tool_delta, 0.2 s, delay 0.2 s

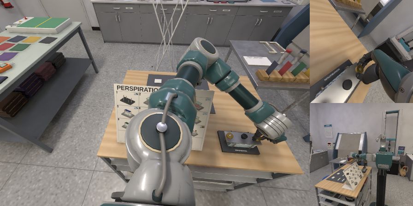R 475 563 261, 1 100 0, 96 -1 29, 20, tips 14 27 124, 24 63 125, 6 62 125, -10 43 56, -22 42 51. Base. Head -86 50. Camera 639, 0 77 64, 100 0 0

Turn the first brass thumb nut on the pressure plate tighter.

R504501500499501508485t507533487i496483494m499486493r500500500l500500500 B500500500 E501500
